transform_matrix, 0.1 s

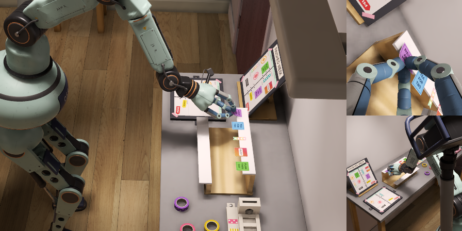R 653 -169 124, 84 0 -55, 27 -87 41, 0, tips 0 -7 146, 8 5 147, -7 4 146. Base. Camera 421 -1556 1467, 2 71 -70, 100 0 4
matrix: 0.475 0.271 0.837 0.653 0.495 -0.869 0.000 -0.169 0.728 0.414 -0.547 0.124; gripper: 0.000; thumb: 0.000 -0.007 0.146; index: 0.008 0.005 0.147; middle: -0.007 0.004 0.146
base: 0.000 0.000 0.000

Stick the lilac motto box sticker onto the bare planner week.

matrix: 0.551 0.276 0.787 0.638 0.511 -0.858 -0.057 -0.152 0.659 0.434 -0.614 0.150; thumb: 0.000 -0.004 0.145; index: 0.002 0.001 0.144; middle: -0.004 0.002 0.144
